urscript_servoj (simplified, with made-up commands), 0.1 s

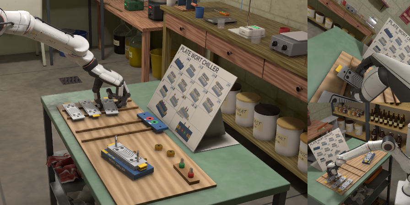R joints -7 33 87 -50 42 55, 778 18 32, -1 0 -100, 85 -52 -1, 57, tips 21 27 177, 34 106 178, 9 106 178, -14 57 94, -31 56 85. Torso joints 460. Base. Camera -363 -1322 806, 66 63 -40, 70 -72 3
servoj([-0.1170, 0.5696, 1.5261, -0.8747, 0.7382, 0.9514])
rq_move(148)
set_thumb([0.021, 0.027, 0.177])
set_index([0.034, 0.106, 0.178])
set_middle([0.009, 0.106, 0.178])
set_ring([-0.014, 0.057, 0.094])
set_little([-0.031, 0.056, 0.085])
set_torso([0.460])
set_base([0.000, 0.000, 0.0000])

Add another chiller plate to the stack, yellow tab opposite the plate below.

servoj([-0.1171, 0.5716, 1.5251, -0.8730, 0.7405, 0.9485])
rq_move(160)
set_thumb([0.021, 0.032, 0.177])
set_index([0.034, 0.100, 0.178])
set_middle([0.008, 0.100, 0.178])
set_ring([-0.014, 0.057, 0.093])
set_little([-0.030, 0.056, 0.084])
